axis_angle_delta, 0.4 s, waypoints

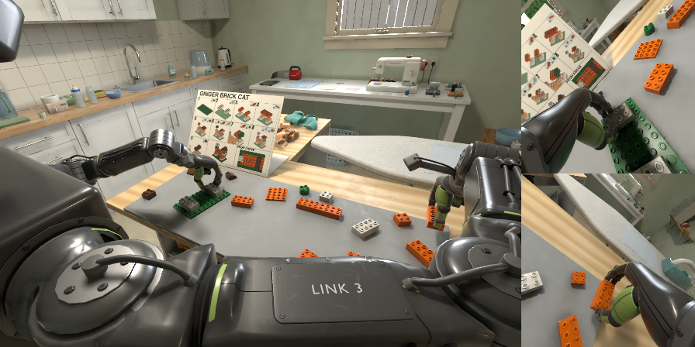R 599 -507 82, 2 1 -100, 100 5 2, 57, tips 15 12 125, 24 84 125, 6 84 125, -9 40 58, -21 40 53. L 504 124 36, 6 0 -100, -96 28 -6, 25, tips 15 -25 124, 23 -66 124, 6 -64 125, -10 -43 56, -22 -42 51. Base. Camera -1 -407 490, 72 47 -51, 52 -86 -6

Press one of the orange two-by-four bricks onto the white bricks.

right position: 0.0 0.0 0.0; rotation: -0.18 0.55 0.81 0.9; gripper: 4.3; thumb: 0.3 4.1 -1.1; index: -0.2 -2.3 -0.3; middle: 0.0 -2.1 -0.5; ring: -0.1 0.3 -0.2; little: 0.0 0.1 -0.2
left position: 0.0 0.0 -1.0; rotation: 0.42 0.87 -0.26 1.7; gripper: 1.1; thumb: 0.5 -3.8 -1.6; index: -0.2 1.6 -0.5; middle: -0.1 2.0 -0.9; ring: 0.0 0.0 0.0; little: 0.0 0.0 0.0
base: 0.0 0.1 0.0
